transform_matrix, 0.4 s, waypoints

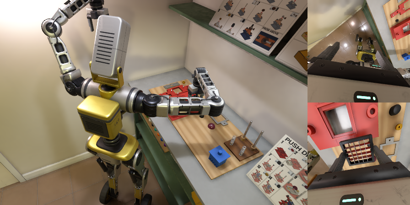R 420 -386 162, 0 0 -100, 71 -71 0, 83. L 343 211 567, 0 0 -100, 0 -100 0, 110. Base. Camera -580 -468 987, 70 27 -66, 36 -93 0
right matrix: 0.708 0.706 0.001 0.420 0.706 -0.708 -0.001 -0.386 0.000 0.001 -1.000 0.162; gripper: 0.083
left matrix: 1.000 0.001 -0.001 0.343 0.001 -1.000 0.001 0.211 -0.001 -0.001 -1.000 0.567; gripper: 0.110
base: 0.000 0.000 0.000

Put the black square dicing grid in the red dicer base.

right matrix: 0.708 0.706 0.001 0.450 0.706 -0.708 -0.001 -0.301 0.000 0.001 -1.000 0.160; gripper: 0.073
left matrix: 1.000 0.001 -0.001 0.343 0.001 -1.000 0.000 0.212 -0.001 0.000 -1.000 0.567
